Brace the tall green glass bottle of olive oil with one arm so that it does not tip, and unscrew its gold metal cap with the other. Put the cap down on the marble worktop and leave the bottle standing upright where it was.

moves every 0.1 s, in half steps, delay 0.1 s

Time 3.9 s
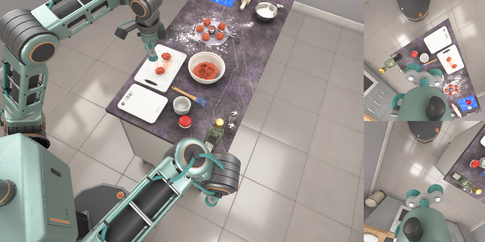C562 R521661284500600500469500595040e461604240 L480649393500600500470500595040e417600357

hold
R500494500 L500494500e500494500
R500480500e500482500 L500480500e500480500
R500464500e500464500 L500464500e500464500
R498452500e498454502 L498450500e498456504
R498446498e496452504 L498446498e494454508
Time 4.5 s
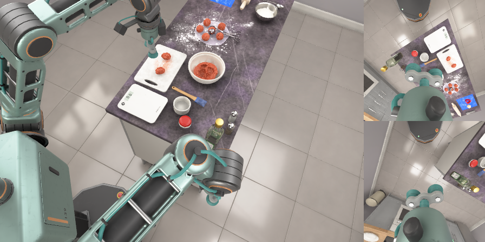C562 R522656284500600500469500595040e461600240 L480644393500600500470500595040e417597357

R500448500e496456504 L500448500e494456508
R500458500e502458500 L500458500e500458500
R500474500e506464492 L500474500e508464486
hold
hold
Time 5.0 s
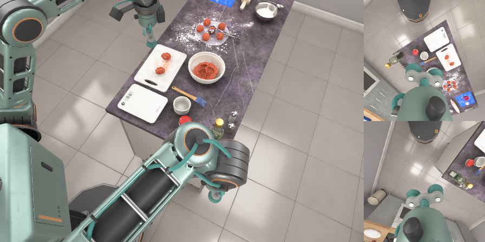C562 R521645284500600500469500595040e461589240 L480634393500600500470500595040e417585358

hold
R500498502
hold
R498506504 L502502498500504500500
R498522508504502498500 L510506490500514500500
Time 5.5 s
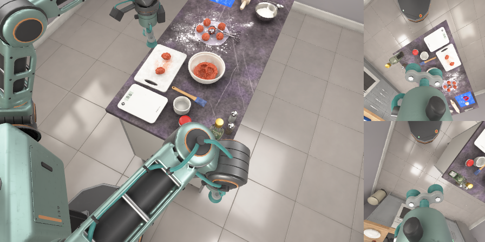C562 R522645284500600500469500595040e461588240 L480634393500600500470500595040e417585357

R498546516508506494500 L525512481500530500500e510504492
R497574528514510490500 L541520469500550500500e518508489
R497596540522514487500 L551528461500564500500e528514485
R495606548528518485500 L555534458500572500500e536520483
R495608550534522483500 L557538458500574500500e542524485
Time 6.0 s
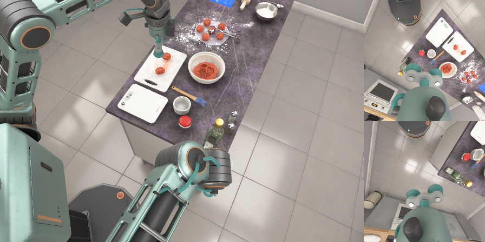C562 R521660290506599509475493597040e471594229 L487638387500600500503500600040e421587355

R495610552538524483500 L557540460500574500500e544528485
R495610552542524483500 L555540460500576498500e544528485
R497610552546524483500 L555542458500576498500e540530485
R499610550552524483500 L555544458500576500500e544534489
R501608550554524484500 L557546458500574500500e544536491
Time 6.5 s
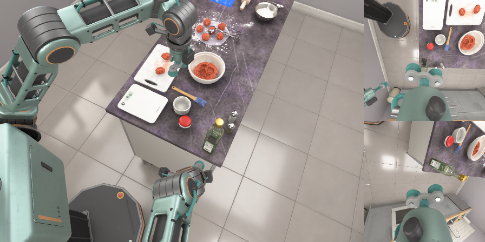C562 R520691305528587541493459591040e487611217 L503650375500600500570501571040e433594352

R501604548556522486500 L557548458500574498500e544540491
R501602546558520488500 L557552458500576498500e544544491
R503598544558520490500 L555554460500576500500e546550495
R505596544558518492500 L555554458500574500500e548554499
R509598544560516492500 L555556458500574498500e548560501
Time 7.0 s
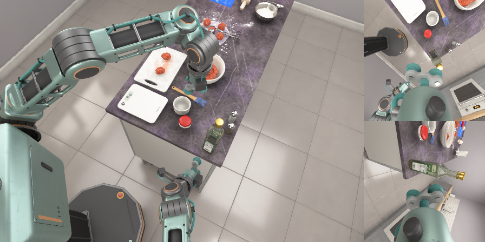C562 R520717318546555570502421561040e501642215 L518663364499600500599501511040e445605350

R513596542560512492500 L557558458500574498500e548568505
R515596542560510492500 L557560458500574500500e548580513
R519596547560508494500 L555562460500574500500
R517588546552504493500 L553562463500572500500
R515574540536502493500 L549558465500564498500
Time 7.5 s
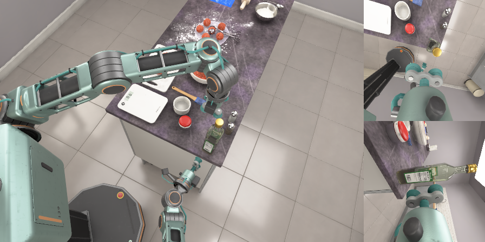C562 R525741330556513582503401514040e501687223 L532679353499600500585501447040e457625353

R511556530522500495500 L539546471498552498500
R507536520 L525530479500536498500
R504520512 L512516486500520498500
hold
L502500500500502500500
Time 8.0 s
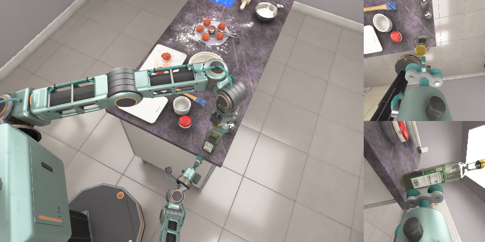C562 R528751335556500583501400500040e494705234 L540688347500600500562500422040e463642353

hold
L500500500
R504500506500500500460
R510498516
R519498529500502500500
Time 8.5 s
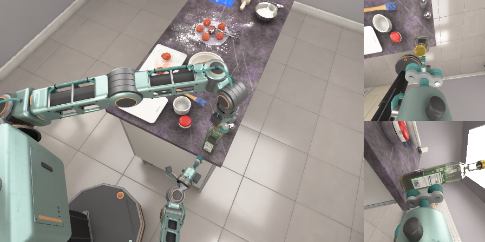C562 R528752337556500583500400500040e493706235 L540688347500600500561500421040e463642353

R527498541
R529498545
R525498539
R519498529
R513500522
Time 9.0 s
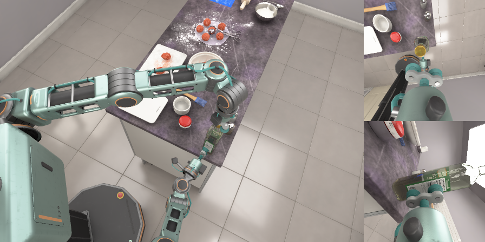C562 R534751346557500582500400500000e491707243 L540688347500600500561500421040e463642353

R510500516
R510500512
R508500510
R506500508
R502500506
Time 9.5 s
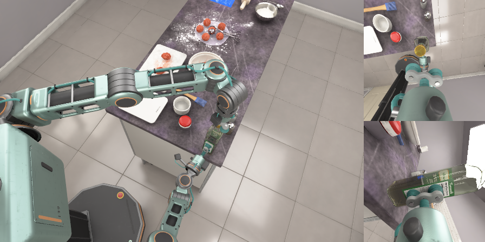C562 R537751350557500582500400500000e490707248 L540688347500600500561500421040e463642353

hold
hold
R502500502
hold
hold
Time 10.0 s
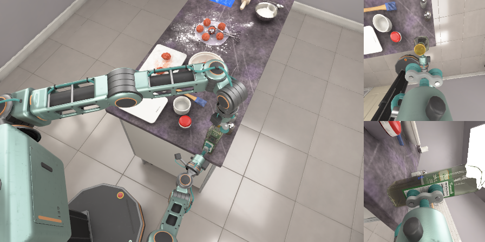C562 R538751350556501583501400500000e490707248 L540688347500600500561500421040e463642353

L508508506500500500460
L516518512
L525530519
L529538521
L524540517
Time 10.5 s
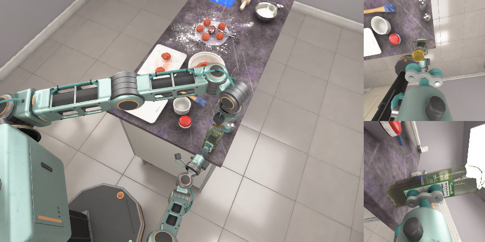C562 R538751350556501583501400500000e490707248 L543691349500600500561500421000e464647354

L516536510e504516494
L508530506
L504524504
L502520502
L502516500
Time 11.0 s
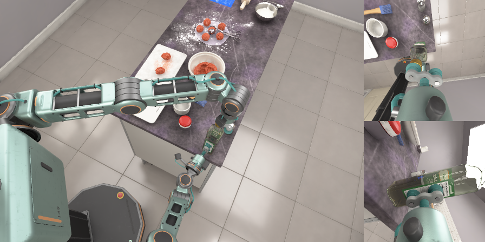C562 R538751350556500583500400500000e489708249 L546700351499600500561500421000e465653353

R500500502 L502516500
L504518502
hold
hold
L504520504
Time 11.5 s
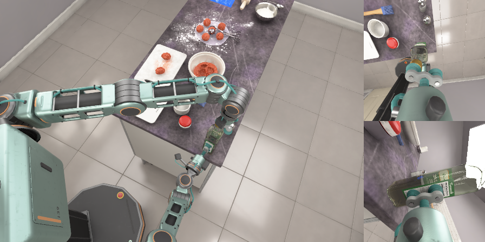C562 R538751350557500582500400500000e489708249 L546700351499600502561503421000e466653352

L504524502
L506524504494496498500
L506524504494490498500
L508524506494478496500
L510524508496468496500
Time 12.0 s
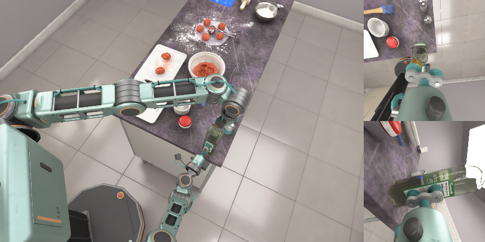C562 R538751350556500583500400500000e489708249 L546701351499600502564503423000e466654352

L512524510496456496500
L514524512496444496500
L514522514496432496500
L513518518496422496500
L511512522496412494500
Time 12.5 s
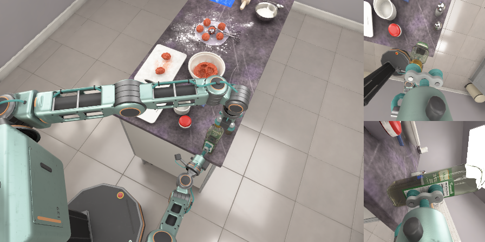C562 R538751350556500583500400500000e489708249 L547701353498600502588502453000e466653352

L509508524498406494500
L505506524500402496500
L503504524502402496500
L499504522502402496500
L495504520502402496500
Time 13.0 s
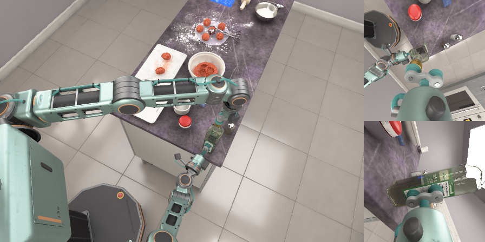C562 R537751350556500583500400501000e490707249 L548701358498600499594502533000e465650352

L492504518504402496500
L488504516504402496500
L486504514504404498500
L484504510506404498500
L482504505506404500500
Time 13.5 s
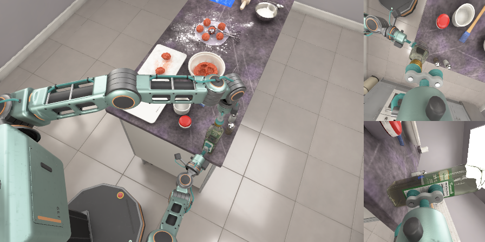C562 R537751351556501583500400501000e489707249 L544701362500600497527503596000e463641352

L480504501506404500500
L482504497506404500500
L482504495504402502500
L482504492504402502500e504510486
L484504490504404504500e507516480
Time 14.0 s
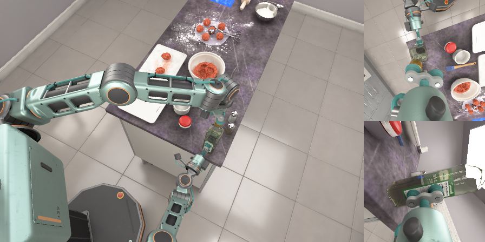C562 R537751350556500583500400500000e489708249 L540701361501600498443503582000e462636352

L486504486504404504500e509522476
L488504484504404504500
L491504482502404504500
L495504480502404504500e507516474
L497504480500404504500e503506478
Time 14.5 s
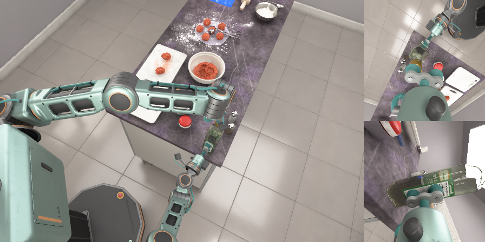C562 R538751350556500583500400500000e489708249 L537700357502600499401502510000e464641348

L499504482500404504500e505512476
L505502482498404504500e509530468
L508500482498404504500
L508496484498410504500
L508494488498420502500
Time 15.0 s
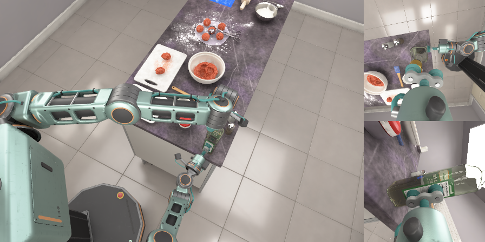C562 R538751350557500583500400500000e489708249 L539700352501600501428502431000e465646341

L506494492496438502500
L506496496494456502500
L502500498494476502500
hold
hold
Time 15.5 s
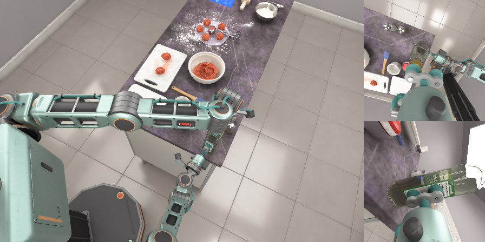C562 R538751351557500582500400500000e489708249 L541699351501600503462503408000e466650338

hold
hold
hold
L496500502
hold
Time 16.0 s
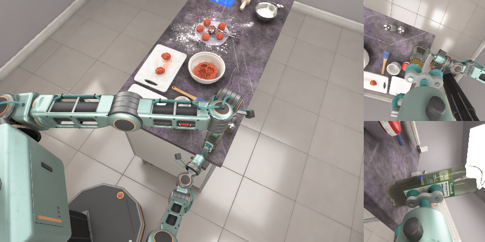C562 R538751350557500582500400500000e489708249 L541699350501600503462503407000e466650338

hold
hold
L498490502
L494478502
L480462509
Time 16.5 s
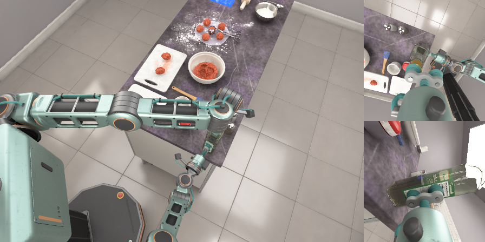C562 R538751350557500582500400500000e489708249 L540699350501600503462503407000e466649338

R500500502500502500530 L463454519e489446522
L455466525e487444532
L449488529494498504500e484444556
L447500529494500506500e471428599
L449496525e461424617
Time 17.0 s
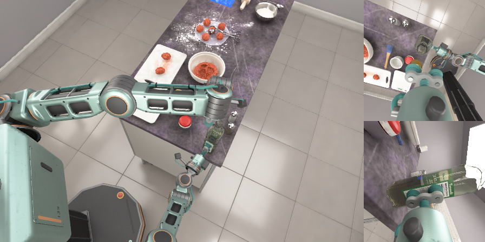C562 R538751351557500582500400500040e489708249 L531691356501600502464503407000e463639344

L439496524e452444627
L419508536e438460642
L403524547e424462642
L399546551e419466622
L401566549494500504500e427478596
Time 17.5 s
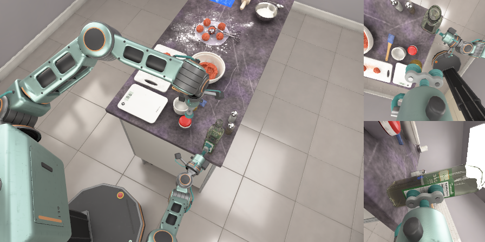C562 R538751351557500582500400500040e489708249 L516692364502600503463503407000e449623378

L411586542e444508582
L425600536
R502500498 L443612528
L457620523
R496500494 L470624515
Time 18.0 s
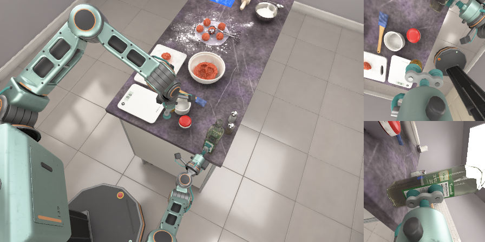C562 R538751351557500582500400500040e489708249 L493718375501600502463503407000e436626398

R488498484 L478626511
R481496467 L486626506
R471492455 L490626504
R462482443500498500500 L494614502
R456472437e524478431 L496600502
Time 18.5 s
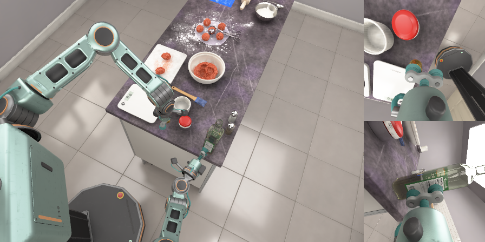C562 R534751345557500582500400500040e492706243 L489747377500600502463502407000e441645402

R460466439e520476435 L498578500
R465462449 L498560500
R477470465 L500542500
R487480482 L500532500
R494490494 L500520500494502502500
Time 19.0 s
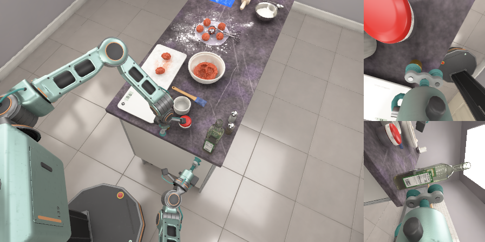C562 R524743331557500582500400500040e497699228 L489767378501600502463503407000e445658401

R498496498 L500512500
L500512500
hold
L500512500
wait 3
R504502502
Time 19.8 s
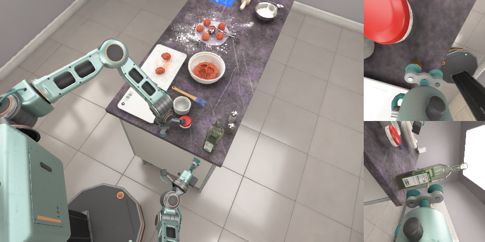C562 R523741330557500582500400500040e497699227 L489769378502600503462503407000e445659400

R504502504
hold
hold
L500510500494500504530
hold
hold
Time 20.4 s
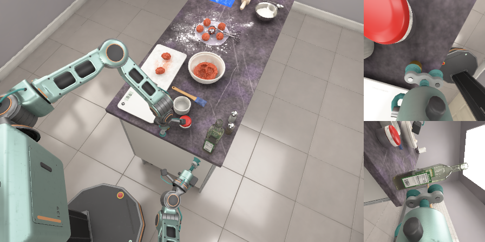C562 R524741330557500582500400500040e497699227 L489769378502600503462503407000e446659400

hold
R502500500
L498498500
L498492500
L498478500
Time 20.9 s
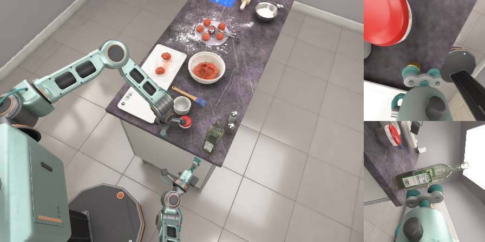C562 R524741330557500582500400500040e497699227 L489770378500600501462501407040e445660400

L498462500
L494444500e484464514
L488432498e478458517
L478424497
L472424497
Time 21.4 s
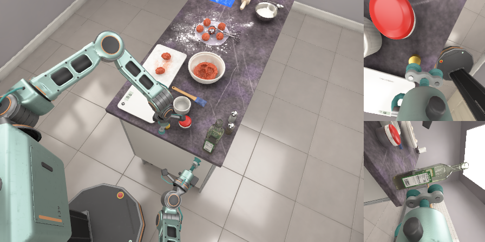C562 R524742330557500582500400500040e497699227 L487759378500600500462500407040e442653403

L468430497
L466440497
L470456497
L480472497
L488486498
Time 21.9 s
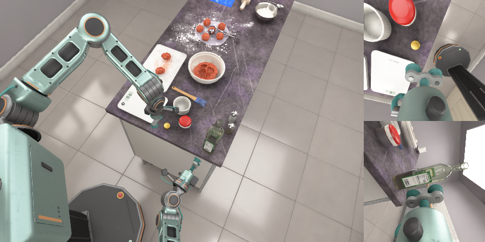C562 R524741330557500582500400500040e497699227 L480742377501600500462500407040e433641408

hold
hold
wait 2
L500500500
hold
L502500498
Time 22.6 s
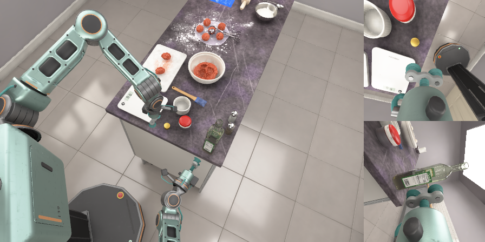C562 R524741330557500582500400500040e497699227 L478740377500600500462500407040e432640409

hold
hold
hold
hold
hold
